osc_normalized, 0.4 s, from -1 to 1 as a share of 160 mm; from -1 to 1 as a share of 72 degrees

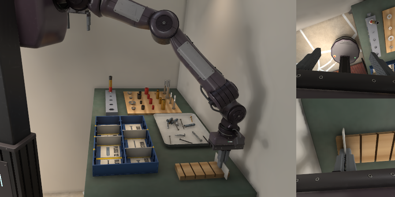R 30 -772 34, 0 0 -100, -40 92 0, 2. L 510 35 396, 0 0 -100, 0 -100 0, 110. Base. Camera -765 -666 571, 90 20 -37, 24 -97 6

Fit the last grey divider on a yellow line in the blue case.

[-0.023, 0.139, 0.331, 0.004, -0.004, 0.065, 1.00, 0.000, 0.000, 0.000, 0.000, 0.000, 0.000, -1.00, 0.000, 0.000, 0.000]
